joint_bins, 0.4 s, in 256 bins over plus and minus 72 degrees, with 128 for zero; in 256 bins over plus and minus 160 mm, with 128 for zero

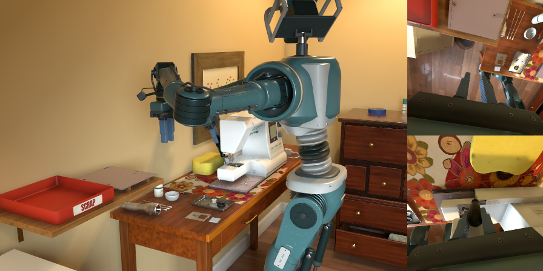R joints 87 35 -106 65 -84 93 -164, 513 -295 949, -29 -15 -94, 26 -96 7, 25. L joints 79 76 -66 123 95 -103 46, 357 329 1098, 0 0 -100, -1 -100 0, 23. Torso joints 471. Base. Camera -393 1389 1382, 49 -85 -21, -87 -50 -2

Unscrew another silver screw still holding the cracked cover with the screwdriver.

131 128 123 129 132 126 189 1 128 128 128 128 128 128 128 54 128 128 128 128
